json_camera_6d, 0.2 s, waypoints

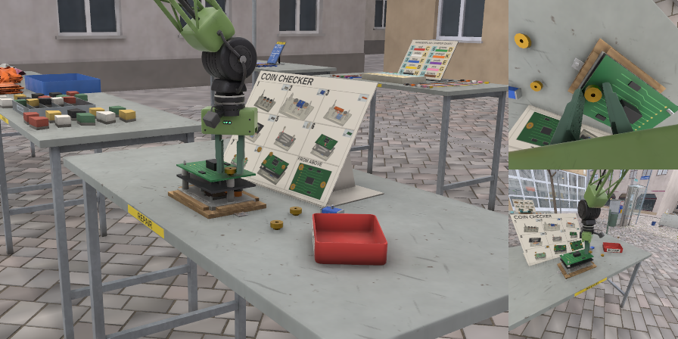R -51 8 1279, 0 97 24, -98 -4 17, 32. Base. Camera 1245, 0 -97 -24
{"arm": {"position": [-0.051, 0.008, 1.279], "rotation": [-0.174, 0.236, -0.956, -0.985, -0.041, 0.170], "gripper": 0.032}, "base": [0.000, 0.000, 0.000]}

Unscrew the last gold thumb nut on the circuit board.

{"arm": {"position": [-0.051, 0.008, 1.280], "rotation": [-0.745, 0.156, -0.649, -0.667, -0.179, 0.723], "gripper": 0.031}, "base": [0.000, 0.000, 0.000]}
